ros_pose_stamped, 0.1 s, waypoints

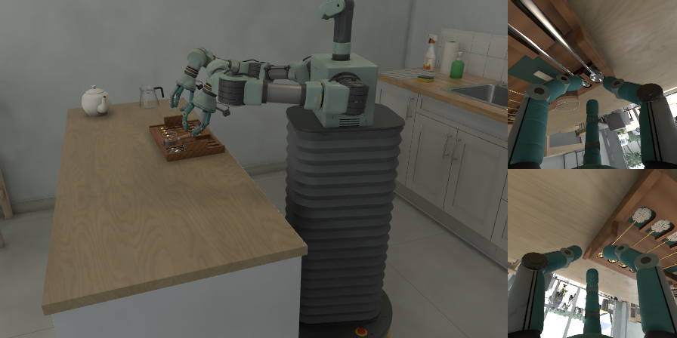R 654 -396 1073, 45 12 -88, -26 97 0, 33, tips 0 -24 146, 21 12 147, -21 12 147. L 563 -52 1072, 45 12 -88, -27 96 0, 32, tips 0 24 147, 21 -12 147, -21 -12 147. Base. Camera 442 1504 1598, -6 -91 -41, -100 8 -1
right_pose: {position: {x: 0.6536, y: -0.3959, z: 1.0726}, orientation: {x: -0.127, y: 0.962, z: 0.031, w: 0.240}}
right_gripper: {position: 0.0325}
right_thumb: {thumb_x: 0.0000, thumb_y: -0.0242, thumb_z: 0.1465}
right_index: {index_x: 0.0209, index_y: 0.0123, index_z: 0.1467}
right_middle: {middle_x: -0.0210, middle_y: 0.0121, middle_z: 0.1466}
left_pose: {position: {x: 0.5626, y: -0.0520, z: 1.0716}, orientation: {x: -0.130, y: 0.962, z: 0.032, w: 0.239}}
left_gripper: {position: 0.0323}
left_thumb: {thumb_x: 0.0000, thumb_y: 0.0245, thumb_z: 0.1468}
left_index: {index_x: 0.0209, index_y: -0.0118, index_z: 0.1468}
left_middle: {middle_x: -0.0207, middle_y: -0.0118, middle_z: 0.1467}
base: {forward: 0.0000, left: 0.0000, turn_left: 0.000}

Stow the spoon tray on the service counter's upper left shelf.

right_pose: {position: {x: 0.6541, y: -0.3960, z: 1.0722}, orientation: {x: -0.130, y: 0.962, z: 0.032, w: 0.238}}
right_thumb: {thumb_x: 0.0000, thumb_y: -0.0244, thumb_z: 0.1465}
right_index: {index_x: 0.0215, index_y: 0.0116, index_z: 0.1469}
right_middle: {middle_x: -0.0207, middle_y: 0.0121, middle_z: 0.1470}
left_pose: {position: {x: 0.5630, y: -0.0520, z: 1.0715}, orientation: {x: -0.130, y: 0.962, z: 0.033, w: 0.239}}
left_gripper: {position: 0.0324}
left_thumb: {thumb_x: 0.0000, thumb_y: 0.0241, thumb_z: 0.1470}
left_index: {index_x: 0.0213, index_y: -0.0119, index_z: 0.1469}
left_middle: {middle_x: -0.0210, middle_y: -0.0120, middle_z: 0.1468}
base: {forward: -0.0048, left: -0.0062, turn_left: 0.051}
